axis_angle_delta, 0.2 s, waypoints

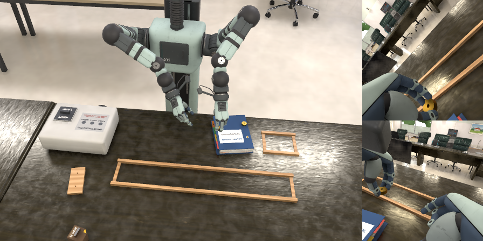R 486 145 159, -5 63 -77, 100 8 0, 40, tips 13 3 105, 13 76 105, 5 37 62, -8 34 56. L 520 264 163, 1 0 -100, -97 -26 -1, 16, tips 13 -24 104, 20 -52 105, 5 -53 105, -9 -36 46. Base. Camera 1504 282 1170, -70 -12 -71, -17 98 0

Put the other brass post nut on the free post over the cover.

right position: 0.0 -0.1 0.0; rotation: 0.99 -0.01 -0.10 0.2; gripper: 4.0; thumb: 0.0 0.0 -0.1; index: 0.0 0.0 0.0; middle: -0.1 0.0 0.0; ring: 0.0 -0.1 0.0
left position: 0.0 -0.1 0.0; rotation: 0.98 0.21 0.02 0.2; gripper: 0.1; thumb: 0.1 -1.3 -0.4; index: -0.1 0.7 -0.2; middle: -0.1 0.7 -0.2; ring: 0.0 0.0 0.0
base: -2.1 3.3 4.9
